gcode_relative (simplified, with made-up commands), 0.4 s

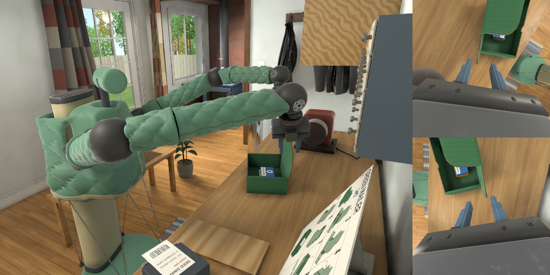R 904 -261 215, 5 41 -91, 99 8 9, 41. L 879 81 214, 7 -41 -91, -100 -7 -5, 40. Base. Camera 852 -1141 570, -24 91 -34, 97 24 -4

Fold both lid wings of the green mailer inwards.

T1 G91 G1 X6.8 Y13.2 Z-21.2 A-0.3 B2.6 C0.8 S33.5
T2 G91 G1 X5.0 Y-7.8 Z-21.7 A-0.3 B2.1 C0.8 S34.1
